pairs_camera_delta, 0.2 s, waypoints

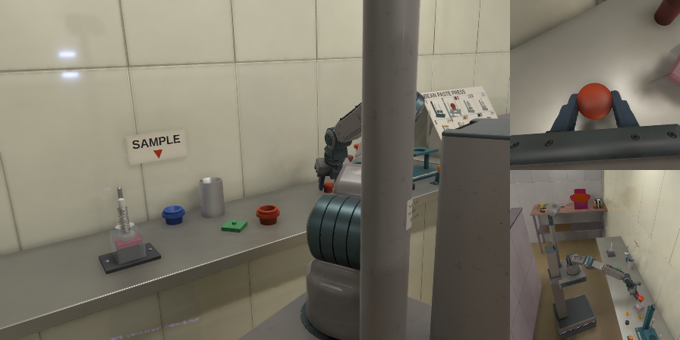R 262 56 1379, -1 72 70, 99 -8 10, 44. Base. Camera 423, -6 -97 -24

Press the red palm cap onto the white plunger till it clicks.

position x=-42 y=-20 z=-36 rotation rx=-0.4 ry=-0.7 rz=+0.0 grip=-9 | base forward=+0 left=+0 turn_left=+0.0
